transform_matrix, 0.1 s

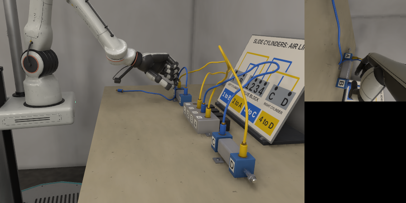R 617 -175 78, 68 -47 -57, 63 77 11, 10, tips 24 45 155, 25 89 157, 9 62 105, -14 57 94, -30 55 84. Base. Camera 244 -1207 332, 24 93 -28, 97 -25 0
matrix: -0.385 0.629 0.675 0.617 0.429 0.770 -0.472 -0.175 -0.817 0.107 -0.566 0.078; gripper: 0.010; thumb: 0.024 0.045 0.155; index: 0.025 0.089 0.157; middle: 0.009 0.062 0.105; ring: -0.014 0.057 0.094; little: -0.030 0.055 0.084
base: 0.000 0.000 0.000

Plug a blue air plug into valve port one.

matrix: -0.456 0.619 0.639 0.603 0.516 0.769 -0.376 -0.158 -0.725 0.158 -0.670 0.080; index: 0.026 0.089 0.157; little: -0.031 0.056 0.083
